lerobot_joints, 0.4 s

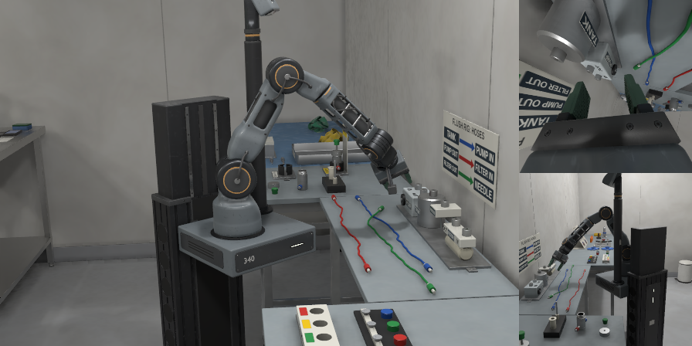R joints -60 22 113 69 30 38, 236 482 149, -17 66 -73, -62 -65 -44, 56. Torso joints 506. Base. Camera 1571 -1023 665, -78 58 -23, 60 80 -4
{"j1.pos": -59.9, "j2.pos": 21.6, "j3.pos": 113.0, "j4.pos": 68.9, "j5.pos": 30.5, "j6.pos": 38.1, "grip.pos": 60, "t1.pos": 505.6, "forward.pos": 0.0, "left.pos": 0.0, "turn_left.pos": 0.0}

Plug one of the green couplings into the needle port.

{"j1.pos": -69.3, "j2.pos": 28.1, "j3.pos": 109.5, "j4.pos": 81.2, "j5.pos": 30.1, "j6.pos": 49.6, "grip.pos": 60, "t1.pos": 505.6, "forward.pos": 0.3, "left.pos": 0.0, "turn_left.pos": 0.0}
